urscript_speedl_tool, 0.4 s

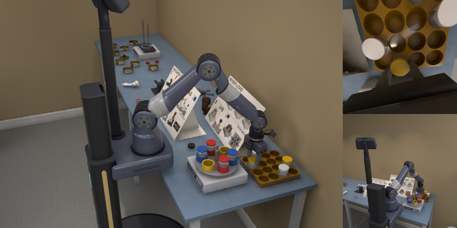R 370 1049 1396, -1 100 0, 48 1 -87, 45. Base. Camera 1111, -1 49 87, 100 2 0

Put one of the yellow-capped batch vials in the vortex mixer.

speedl(in_tool([-0.005, 0.000, -0.119, 0.00, 0.00, 0.00]), a=5)
rq_move(171)
set_base([0.000, 0.000, 0.000])
